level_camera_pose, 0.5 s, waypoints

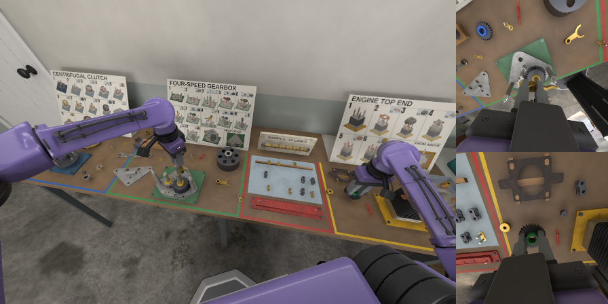R 480 574 309, 0 100 0, 100 0 -9, 25. L -181 476 373, 1 100 0, 70 -1 -71, 16. Base. Camera 633, 0 75 66, 100 0 0
R620644327500600500600500491025 L455619343501600500570499429016 B500500500

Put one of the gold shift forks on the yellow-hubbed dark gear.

R620643327500600500600500492000 L449625347500600500558500418000 B500500499
